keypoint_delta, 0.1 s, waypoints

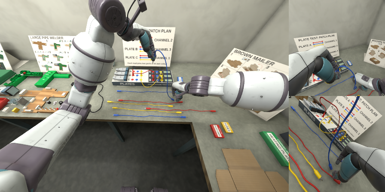R 221 529 423, 9 100 4, -24 -2 97, 14, tips 21 34 153, 23 82 155, 8 54 93. L 43 244 456, 51 86 -10, -17 -2 -98, 0, tips 21 -44 153, 24 -70 155, 9 -55 79. Base. Camera 1352, 0 78 63, 100 0 0

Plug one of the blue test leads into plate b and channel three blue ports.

R481512493501500508503500499t500500500i500500500m500500500 L500498499t502484495i502515495m500501500 B500500500
